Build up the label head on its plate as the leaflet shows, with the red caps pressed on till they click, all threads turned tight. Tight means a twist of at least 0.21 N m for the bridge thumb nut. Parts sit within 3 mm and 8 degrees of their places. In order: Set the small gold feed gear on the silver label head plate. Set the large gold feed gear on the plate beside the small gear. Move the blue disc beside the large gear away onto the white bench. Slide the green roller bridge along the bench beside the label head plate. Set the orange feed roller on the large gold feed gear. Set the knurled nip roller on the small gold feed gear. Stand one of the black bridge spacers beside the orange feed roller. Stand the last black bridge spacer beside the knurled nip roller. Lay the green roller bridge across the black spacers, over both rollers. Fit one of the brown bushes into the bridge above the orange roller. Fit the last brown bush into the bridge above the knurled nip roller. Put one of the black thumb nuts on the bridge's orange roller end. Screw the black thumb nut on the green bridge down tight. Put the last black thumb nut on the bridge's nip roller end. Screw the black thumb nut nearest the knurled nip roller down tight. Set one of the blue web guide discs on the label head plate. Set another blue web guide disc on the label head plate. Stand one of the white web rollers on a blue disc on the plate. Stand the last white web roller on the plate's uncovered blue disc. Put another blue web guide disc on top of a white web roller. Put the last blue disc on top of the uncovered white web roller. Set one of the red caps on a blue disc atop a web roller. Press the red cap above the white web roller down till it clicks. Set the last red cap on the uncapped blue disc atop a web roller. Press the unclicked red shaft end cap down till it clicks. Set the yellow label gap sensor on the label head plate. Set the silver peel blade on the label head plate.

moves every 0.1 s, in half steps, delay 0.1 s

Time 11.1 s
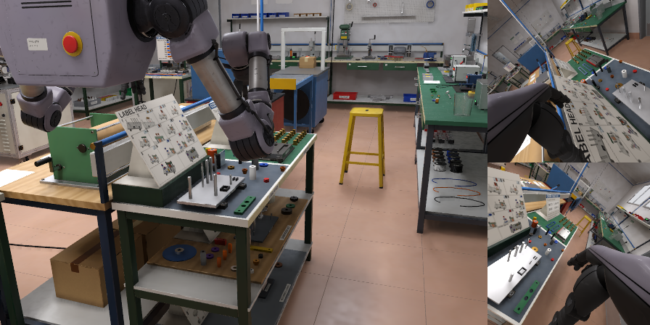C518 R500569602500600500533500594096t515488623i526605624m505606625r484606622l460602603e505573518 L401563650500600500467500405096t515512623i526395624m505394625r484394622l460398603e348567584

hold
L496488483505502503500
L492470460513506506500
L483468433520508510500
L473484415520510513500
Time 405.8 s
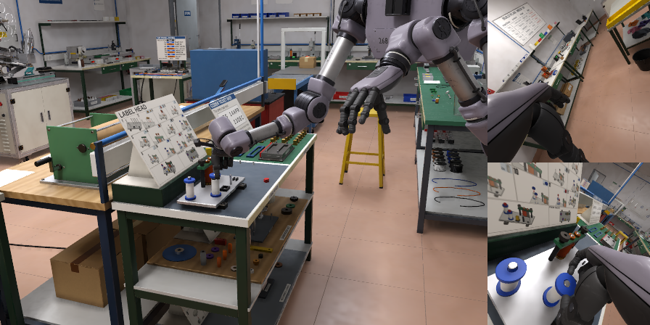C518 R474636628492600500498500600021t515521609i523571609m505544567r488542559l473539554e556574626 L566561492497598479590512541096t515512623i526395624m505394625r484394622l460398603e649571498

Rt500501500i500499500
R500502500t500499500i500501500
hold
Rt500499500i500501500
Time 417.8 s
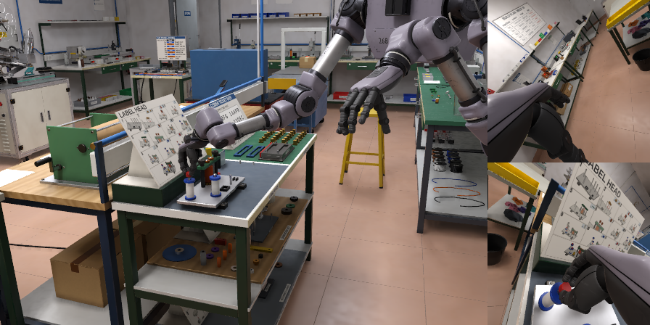C518 R451627621496600502435496576014t515533624i522562625m505562625r488542556l472540551e547568625 L566561492497598479590512541096t515512623i526395624m505394625r484394622l460398603e649571498

R500508500
hold
hold
hold
R500504500t503525490i499485495m500488495r500501500
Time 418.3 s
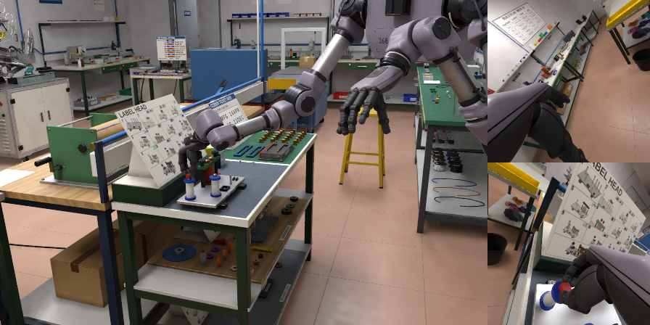C518 R451629621496600502435496576014t515533624i522562625m505562625r488542556l472540551e547568624 L566561492497598479590512541096t515512623i526395624m505394625r484394622l460398603e649571498

R499506502t502520493i499488496m500490496
R499506502t501507498i500496499m500497499r500501500
Rt500499500i500501500m500501500r500499500
Ri500502500
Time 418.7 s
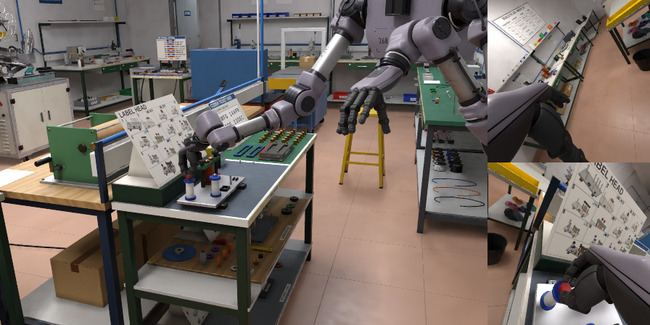C518 R451630621496600502435496576015t515532624i522562625m505562625r488543556l472540551e546568624 L566561492497598479590512541096t515512623i526395624m505394625r484394622l460398603e649571498

Rm500502500
Rt500500499i500502500
Rt500498500i500503500m500504500
Rt500493500i501507500m500507500r500499503l500499502
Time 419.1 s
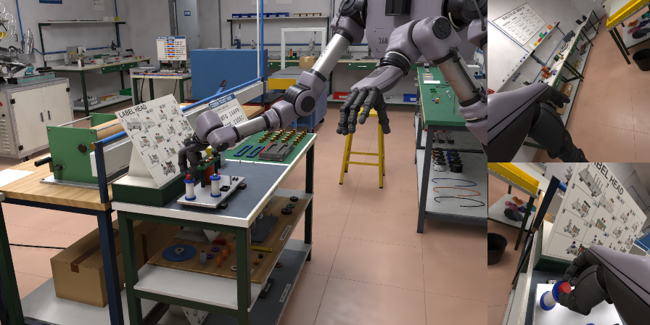C518 R451630621496600502435496576019t515530624i522564625m505564625r488542556l472540551e546568624 L566561492497598479590512541096t515512623i526395624m505394625r484394622l460398603e649571498

R500500500t500492500r500499505l500499504
Rt500494500r500498506l500499504
Rr500499506l500499505
Rr500500505l500499504
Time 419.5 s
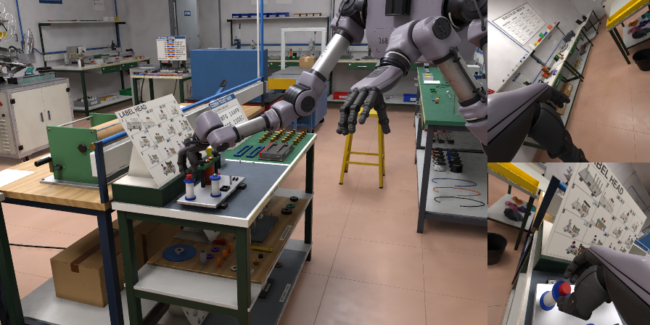C518 R451630621496600502435496576033t515523624i523570625m505570625r489540561l473539554e546568624 L566561492497598479590512541096t515512623i526395624m505394625r484394622l460398603e649571498

R500498500l500499504
R500490500502500501500r500500502
R498480503503500499500
R486482519
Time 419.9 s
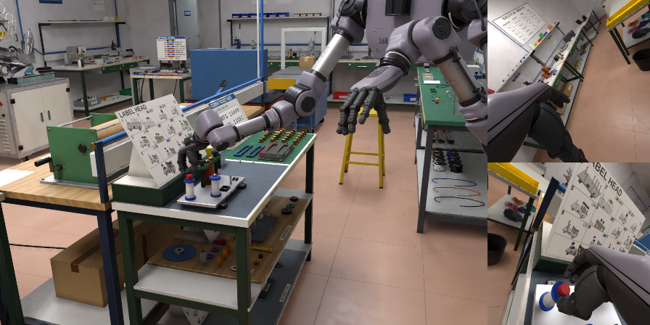C518 R451628621496600503435495576034t515522624i523571625m505571625r489540566l473537559e546568624 L566561492497598479590512541096t515512623i526395624m505394625r484394622l460398603e649571498

R473488535
R477498530
R493508512
R501516498
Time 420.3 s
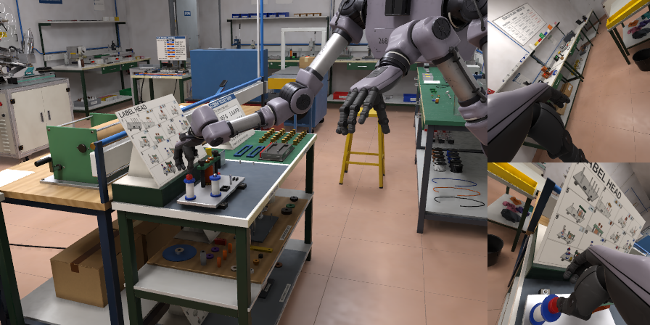C518 R447627627497600503435495576034t515522624i523571625m505571625r489540566l473537560e543566626 L566561492497598479590512541096t515512623i526395624m505394625r484394622l460398603e649571498

R501520498
R502526501t501500501
R506532501
R511532502503500499500t504503501
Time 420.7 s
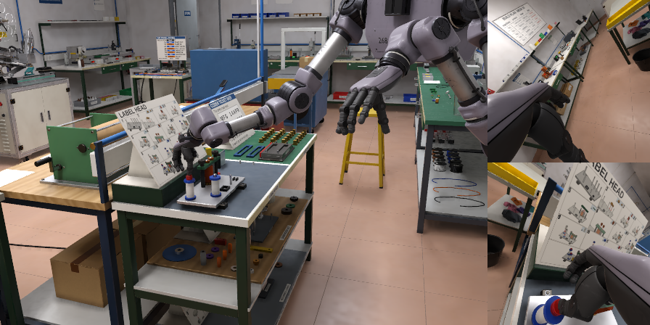C518 R445627626496600503435496576036t511520623i523571625m505571625r489540566l473537560e542565626 L566561492497598479590512541096t515512623i526395624m505394625r484394622l460398603e649571498

Rt506504501
R515522502t508505501
R515510502
R512500503t508505501
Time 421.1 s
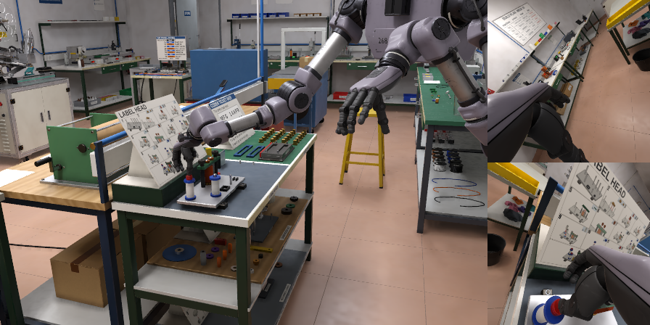C518 R446627626498600502434497575034t512522624i523571625m505571625r489540566l473537560e542565626 L566561492497598479590512541096t515512623i526395624m505394625r484394622l460398603e649571498

R508494498t506504501
R514496481
R525500464t499499500
R522508472t496497499
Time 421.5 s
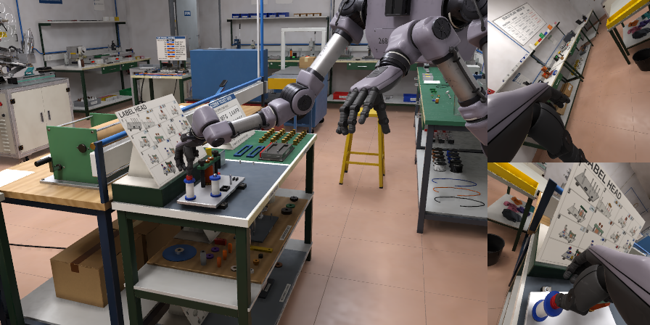C518 R449626624497600504435495576030t519526625i523571625m505571625r489540566l473537560e544567626 L566561492497598479590512541096t515512623i526395624m505394625r484394622l460398603e648571498

R509510489
R500514500
R498518499t499499500
R501516498
